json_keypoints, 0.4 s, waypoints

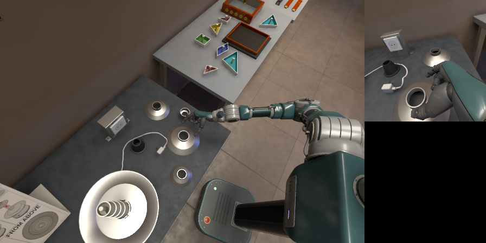R 453 -238 96, 36 67 -65, 88 -47 0, 55, tips 15 -1 125, 15 94 126, 6 44 74, -10 40 66, -22 39 60. Base. Camera 418 161 898, 9 -46 -88, -93 -35 8
{"arm": {"points": [409.7, -318.0, 174.3, 419.8, -220.1, 96.1, 485.5, -255.4, 96.0], "thumb": [15.4, -0.7, 124.9], "index": [15.3, 94.2, 125.9], "middle": [5.9, 43.5, 74.3], "ring": [-9.9, 40.1, 65.9], "little": [-21.7, 39.2, 59.6]}, "base": [0.0, 0.0, 0.000]}

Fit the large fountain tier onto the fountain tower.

{"arm": {"points": [423.6, -289.2, 123.1, 433.7, -190.3, 46.1, 499.8, -225.7, 45.9], "thumb": [15.4, -0.3, 124.7], "index": [15.4, 94.4, 125.9], "middle": [5.9, 44.2, 74.4], "ring": [-9.9, 40.2, 65.4], "little": [-21.4, 39.2, 59.7]}, "base": [0.1, 0.0, 0.000]}
